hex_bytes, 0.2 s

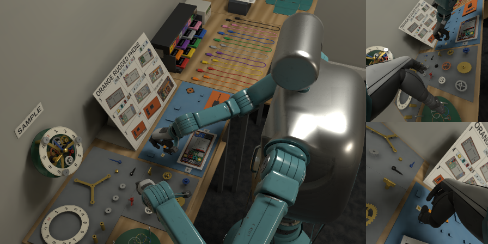R -94 1221 981, 0 100 0, -85 0 53, 8, tips 18 31 106, 18 63 108, 7 43 74. L -111 1103 668, 0 100 0, 50 0 -87, 96, tips 15 12 123, 21 -106 124, 4 -106 125. Base. Camera 1253, -1 73 68, 100 1 0

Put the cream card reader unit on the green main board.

80080289A8018017E4EC1800800800800800800800800800800800800800800800000800800800800800800800800800800800800
